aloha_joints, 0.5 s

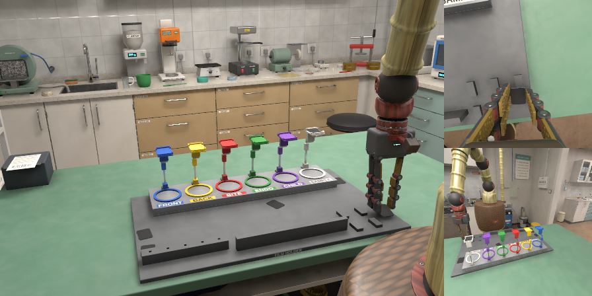R joints 37 24 32 98 -1 26 -19, 441 -311 44, -2 1 -100, -30 -95 0, 30. Torso joints 357. Base. Camera -114 394 483, 84 -42 -34, -46 -89 -3
[0.646, 0.427, 0.560, 1.714, -0.009, 0.460, -0.328, 0.23, 0.357, 0.000, 0.000, 0.000]

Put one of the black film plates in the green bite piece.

[0.491, 0.385, 0.479, 1.665, -0.005, 0.626, -0.202, 0.20, 0.357, 0.000, 0.000, 0.000]
